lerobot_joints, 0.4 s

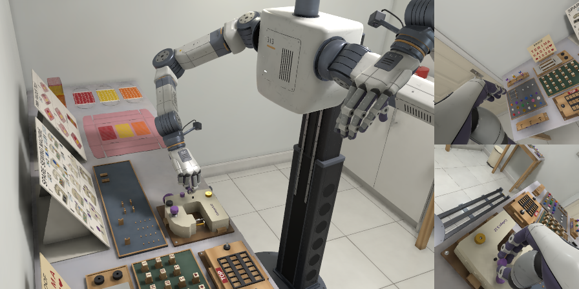R joints 55 41 -90 103 83 -44 -42, 403 -54 88, 0 0 -100, -10 100 0, 8, tips 15 34 124, 24 57 126, 6 57 125, -10 42 56, -22 42 51. L joints -49 75 100 122 96 -102 17, 320 473 535, 0 0 -100, -100 0 0, 96, tips 15 12 123, 21 -106 124, 4 -106 125, -13 -107 122, -28 -104 102. Torso joints 835. Base. Camera 939 921 859, -48 -74 -48, -85 53 4
{"right_j1.pos": 54.8, "right_j2.pos": 40.5, "right_j3.pos": -89.8, "right_j4.pos": 102.9, "right_j5.pos": 82.7, "right_j6.pos": -44.0, "right_j7.pos": -42.2, "right_grip.pos": 8, "right_thumb_x.pos": 14.8, "right_thumb_y.pos": 33.7, "right_thumb_z.pos": 124.0, "right_index_x.pos": 23.5, "right_index_y.pos": 56.6, "right_index_z.pos": 125.5, "right_middle_x.pos": 6.0, "right_middle_y.pos": 56.6, "right_middle_z.pos": 125.1, "right_ring_x.pos": -10.5, "right_ring_y.pos": 42.4, "right_ring_z.pos": 56.0, "right_little_x.pos": -22.1, "right_little_y.pos": 41.8, "right_little_z.pos": 51.0, "left_j1.pos": -49.3, "left_j2.pos": 74.5, "left_j3.pos": 100.0, "left_j4.pos": 121.5, "left_j5.pos": 96.3, "left_j6.pos": -102.1, "left_j7.pos": 16.6, "left_grip.pos": 100, "left_thumb_x.pos": 15.0, "left_thumb_y.pos": 12.0, "left_thumb_z.pos": 123.1, "left_index_x.pos": 21.1, "left_index_y.pos": -105.7, "left_index_z.pos": 124.2, "left_middle_x.pos": 4.0, "left_middle_y.pos": -106.2, "left_middle_z.pos": 125.3, "left_ring_x.pos": -12.6, "left_ring_y.pos": -106.9, "left_ring_z.pos": 121.5, "left_little_x.pos": -28.2, "left_little_y.pos": -104.4, "left_little_z.pos": 102.2, "t1.pos": 834.9, "forward.pos": 0.0, "left.pos": 0.0, "turn_left.pos": 0.0}

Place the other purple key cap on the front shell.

{"right_j1.pos": 53.9, "right_j2.pos": 39.1, "right_j3.pos": -90.3, "right_j4.pos": 102.3, "right_j5.pos": 80.8, "right_j6.pos": -43.2, "right_j7.pos": -40.8, "right_grip.pos": 0, "right_thumb_x.pos": 16.2, "right_thumb_y.pos": 45.7, "right_thumb_z.pos": 120.4, "right_index_x.pos": 22.4, "right_index_y.pos": 50.7, "right_index_z.pos": 123.4, "right_middle_x.pos": 6.3, "right_middle_y.pos": 51.5, "right_middle_z.pos": 122.7, "right_ring_x.pos": -10.7, "right_ring_y.pos": 42.6, "right_ring_z.pos": 55.6, "right_little_x.pos": -21.5, "right_little_y.pos": 41.4, "right_little_z.pos": 51.1, "left_j1.pos": -49.3, "left_j2.pos": 74.5, "left_j3.pos": 100.0, "left_j4.pos": 121.5, "left_j5.pos": 96.3, "left_j6.pos": -102.0, "left_j7.pos": 16.6, "left_grip.pos": 100, "left_thumb_x.pos": 15.0, "left_thumb_y.pos": 12.0, "left_thumb_z.pos": 123.1, "left_index_x.pos": 21.1, "left_index_y.pos": -105.7, "left_index_z.pos": 124.2, "left_middle_x.pos": 4.0, "left_middle_y.pos": -106.2, "left_middle_z.pos": 125.3, "left_ring_x.pos": -12.6, "left_ring_y.pos": -106.9, "left_ring_z.pos": 121.5, "left_little_x.pos": -28.2, "left_little_y.pos": -104.4, "left_little_z.pos": 102.2, "t1.pos": 834.9, "forward.pos": 0.0, "left.pos": 0.1, "turn_left.pos": 0.0}
